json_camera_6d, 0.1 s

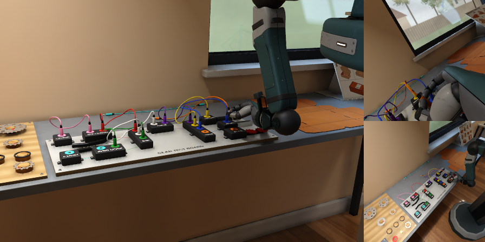R 149 -27 1201, -87 12 48, 42 -34 84, 0, tips 18 38 106, 19 55 108, 6 44 63. Base. Camera 426, 2 -95 -31
{"arm": {"position": [0.149, -0.027, 1.201], "rotation": [-0.261, -0.932, -0.249, 0.417, -0.342, 0.842], "gripper": 0.000, "thumb": [0.018, 0.038, 0.106], "index": [0.019, 0.055, 0.108], "middle": [0.006, 0.044, 0.063]}, "base": [0.000, 0.000, 0.000]}

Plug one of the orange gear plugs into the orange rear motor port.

{"arm": {"position": [0.154, -0.015, 1.199], "rotation": [-0.138, -0.964, -0.226, 0.436, -0.264, 0.860], "gripper": 0.000, "thumb": [0.020, 0.054, 0.095], "index": [0.023, 0.038, 0.096], "middle": [0.006, 0.044, 0.063]}, "base": [0.000, 0.000, 0.000]}
